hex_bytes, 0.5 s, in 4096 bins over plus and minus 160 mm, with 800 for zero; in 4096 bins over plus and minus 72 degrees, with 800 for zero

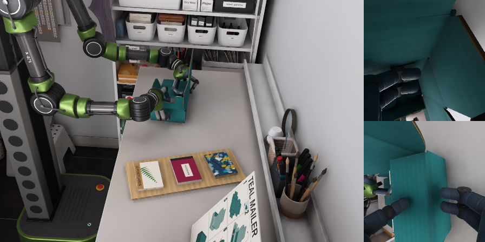R -18 852 1253, 43 70 57, -7 65 -75, 44, tips 0 -31 130, 12 30 131, -12 30 130. L 65 900 1441, 22 58 -78, 93 -36 -1, 18, tips 0 21 131, 12 -13 129, -12 -14 130. Base. Camera 923, 3 59 81, 100 -5 0

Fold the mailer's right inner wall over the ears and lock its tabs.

72982776F7627B28ED89480078B85780084C84180084A84E800800800800800800F8C8008008008007F38048007F380F800800800
